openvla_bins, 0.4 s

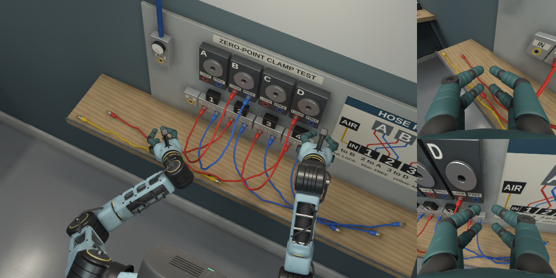R 301 8 1459, 27 -40 88, 95 29 -16, 17, tips 19 -17 131, 19 17 131, -19 17 131, -19 -17 131. L -153 -11 1688, -32 -50 81, 94 -28 19, 8, tips 19 12 131, 19 -12 131, -19 -12 131, -19 12 131. Base. Camera 1559, 2 -53 -85

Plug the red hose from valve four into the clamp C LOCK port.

128 128 128 128 128 128 39 128 128 128 128 128 128 128 128 128 128 128 128 123 147 159 128 122 120 38 128 128 128 128 128 128 128 128 128 128 128 128 128 128 128
